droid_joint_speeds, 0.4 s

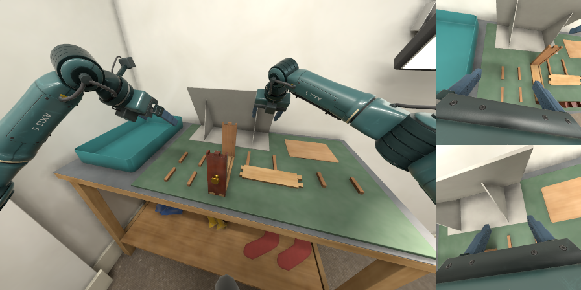R joints 98 22 -80 61 -113 79 51, 695 -161 191, 58 -3 -82, -18 -98 -9, 78. L joints 75 49 -40 111 -111 91 28, 533 210 238, 66 -26 -71, -37 -93 0, 110. Torso joints 259. Base. Camera 119 4 408, 84 4 -53, 5 -100 0

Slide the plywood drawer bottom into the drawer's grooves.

[0.00, 0.00, 0.00, 0.01, 0.00, 0.00, 0.00, 0.29, 0.00, 0.00, 0.00, 0.00, 0.00, 0.00, 0.00, 0.00, 0.000, -0.001, -0.033, 0.000]
